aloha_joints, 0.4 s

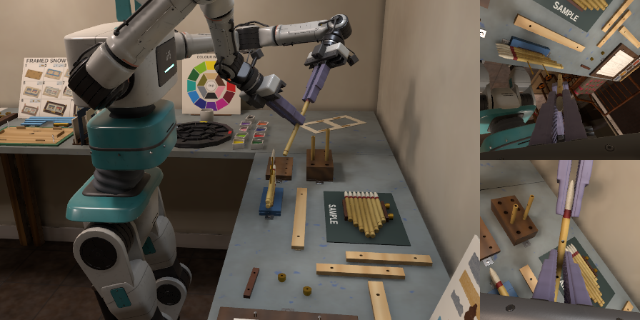R joints 133 0 -128 119 -127 46 92, 481 69 241, 68 30 -67, 64 -69 34, 11. L joints 90 31 -79 54 -48 101 -115, 514 123 290, -36 -65 -67, 64 -69 33, 10. Torso joints 393. Base. Camera 447 -1201 628, -9 92 -37, 100 9 -3
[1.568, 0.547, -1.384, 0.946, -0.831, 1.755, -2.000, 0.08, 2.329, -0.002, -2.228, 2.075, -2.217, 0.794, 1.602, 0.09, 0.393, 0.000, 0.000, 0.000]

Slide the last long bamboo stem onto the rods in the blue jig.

[1.568, 0.547, -1.384, 0.946, -0.831, 1.755, -2.000, 0.19, 2.329, -0.002, -2.228, 2.076, -2.218, 0.795, 1.603, 0.00, 0.393, 0.000, 0.000, 0.000]
